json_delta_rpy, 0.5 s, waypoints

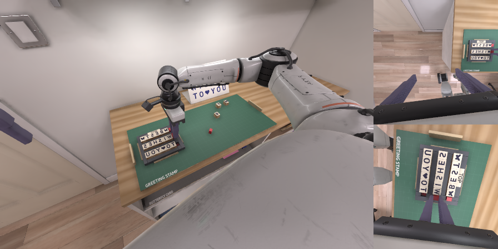R 453 -204 51, 0 0 -100, 99 -15 0, 17. L 440 199 297, 0 0 -100, 0 -100 0, 128. Base. Camera 135 -46 492, 55 -39 -74, -58 -82 0

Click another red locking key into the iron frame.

{"right": {"position": {"x": 0.4, "y": 0.2, "z": -19.5}, "rotation": {"roll": 0.0, "pitch": -0.1, "yaw": 0.0}, "grip": 0.08}, "left": {"position": {"x": -0.1, "y": 0.0, "z": 0.1}}}
